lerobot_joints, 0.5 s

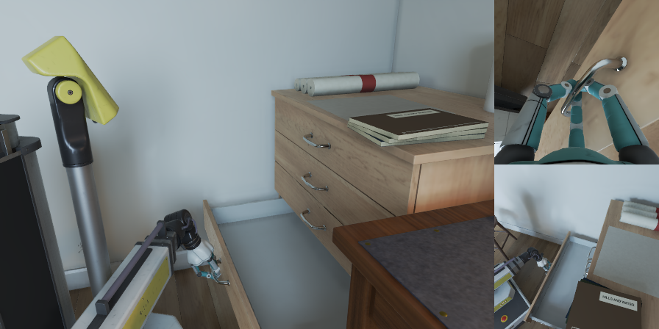R joints -93 25 25 -23 -80 68, 115 539 301, 38 20 -90, 80 42 43, 0, tips 0 -7 146, 5 3 145, -5 3 145. Torso joints 44. Camera 462 -472 1100, -20 91 -35, 98 21 -2
{"j1.pos": -93.3, "j2.pos": 25.3, "j3.pos": 25.4, "j4.pos": -23.4, "j5.pos": -79.9, "j6.pos": 68.0, "grip.pos": 0, "thumb_x.pos": 0.0, "thumb_y.pos": -7.3, "thumb_z.pos": 145.6, "index_x.pos": 5.1, "index_y.pos": 2.8, "index_z.pos": 145.1, "middle_x.pos": -5.0, "middle_y.pos": 2.5, "middle_z.pos": 145.1, "t1.pos": 43.6}

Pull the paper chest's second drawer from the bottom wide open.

{"j1.pos": -95.4, "j2.pos": 21.6, "j3.pos": 21.6, "j4.pos": -23.5, "j5.pos": -80.7, "j6.pos": 69.9, "grip.pos": 16, "thumb_x.pos": 0.0, "thumb_y.pos": 12.6, "thumb_z.pos": 131.7, "index_x.pos": -18.8, "index_y.pos": -11.5, "index_z.pos": 124.1, "middle_x.pos": 19.0, "middle_y.pos": -11.7, "middle_z.pos": 124.1, "t1.pos": 43.8}
